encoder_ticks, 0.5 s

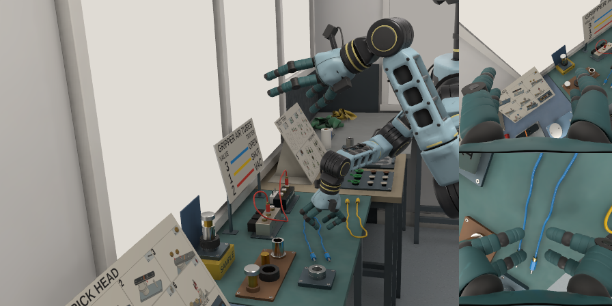R joints 36 11 -68 89 23 -91 -148, 437 -8 58, 24 -7 -97, -82 -55 -17, 25, tips 19 -20 109, 19 20 109, -19 21 109, -19 -20 109. L joints -7 63 68 122 -87 92 -117, 394 439 559, 85 -21 -48, -43 -80 -41, 112, tips 19 66 131, 19 -66 131, -19 -66 131, -19 66 131. Torso joints 804. Base. Camera 147 1458 737, 35 -90 -27, -94 -34 -7
2456,2178,1272,3063,2307,1016,360,25,19,-20,109,19,20,109,-19,21,109,-19,-20,109,1971,2768,2822,3436,1057,3098,715,112,19,66,131,19,-66,131,-19,-66,131,-19,66,131,804,0,0,2048

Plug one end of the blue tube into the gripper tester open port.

2454,2023,1325,2894,2383,985,436,25,19,-20,109,19,20,110,-19,21,110,-19,-21,109,1971,2768,2821,3437,1058,3098,716,112,19,66,131,19,-66,131,-19,-66,131,-19,66,131,804,0,0,2048
